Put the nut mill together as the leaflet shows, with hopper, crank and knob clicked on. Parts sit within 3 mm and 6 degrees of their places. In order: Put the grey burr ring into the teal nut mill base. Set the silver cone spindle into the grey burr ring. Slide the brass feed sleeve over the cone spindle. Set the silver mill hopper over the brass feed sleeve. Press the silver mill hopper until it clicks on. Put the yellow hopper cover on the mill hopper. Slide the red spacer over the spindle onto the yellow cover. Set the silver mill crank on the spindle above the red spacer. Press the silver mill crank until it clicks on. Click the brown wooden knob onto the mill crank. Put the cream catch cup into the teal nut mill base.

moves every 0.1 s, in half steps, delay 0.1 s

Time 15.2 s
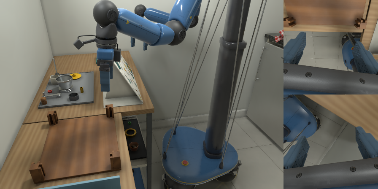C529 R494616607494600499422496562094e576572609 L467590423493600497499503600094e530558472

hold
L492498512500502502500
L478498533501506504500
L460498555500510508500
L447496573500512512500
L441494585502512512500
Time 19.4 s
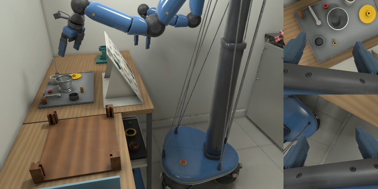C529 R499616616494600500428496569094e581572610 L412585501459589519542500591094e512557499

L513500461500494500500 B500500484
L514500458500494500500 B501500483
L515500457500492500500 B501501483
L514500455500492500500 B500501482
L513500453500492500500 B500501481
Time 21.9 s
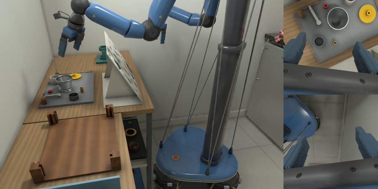C529 R531616647494600502463496593094e605572608 L412585501459589519542500591094e507564509

L520500440500490500500 B500501475
L522500440500490500500 B500501476
L520500440500490500500 B500501476
L519500442499490499500 B501501476
L520500443499490499500 B501501476
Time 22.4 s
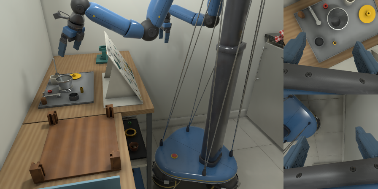C529 R540616652494600503471496596094e610572606 L412585501459589519542500591094e506565512

L518500443500490500500 B500501477
L519500444500490500500 B500501477
L519498445500490500500 B500501477
L518498445500492500500 B500501477
L516500446499492502500 B500501478
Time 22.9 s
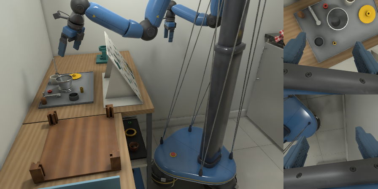C529 R549616656495600503480496598094e614572604 L412585501459589519541499591094e505565515

L517500447499490502500 B500501479
L516500449498492499500 B500501480
L516500452498492499500 B500500480
L515500452500492500500 B500500480
L515498454500492500500 B500501481
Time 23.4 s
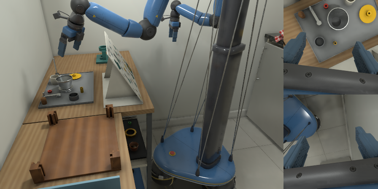C529 R558616659495600504488496599094e618572602 L412586501459589519542500591094e504565518

L516498455500492500500 B500501481
L514500457500492500500 B500501482
L512500458500494500500 B500501483
L512500461500494500500 B500501484
L512500461500494500500 B501500484
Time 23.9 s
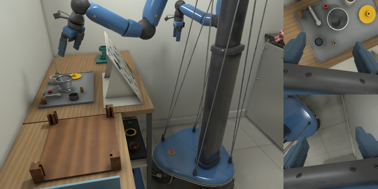C529 R565616660495600504496496600094e621572600 L412585501459589519542500591094e503565520

L512500463500494500500 B501500485
L511498467498494499500 B500501486
L512498470498494499500 B500501487
L510500469500496500500 B500500488
L509500471500496500500 B500500489
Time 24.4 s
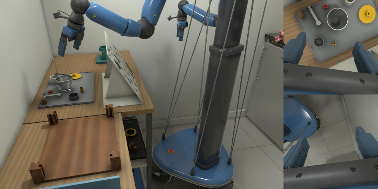C529 R571616662496600504500496600094e623572598 L412585501459589519542500591094e502565523

L508500475500496500500 B500501490
L507500477500496500500 B500501490
L506500478500496500500 B500500491
L506500483500496500500 B500500492
L507500486 B500500494
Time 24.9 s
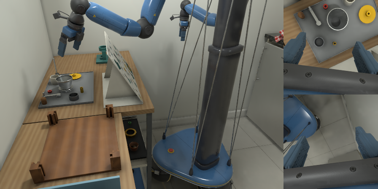C529 R575616662496600505504496600094e625572597 L412585501459589519542500591094e501565524

L504498486500498500500 B500500495
L503498488500498500500 B500500495
L502500490 B500500496
L502500495 B500500497
L502500496
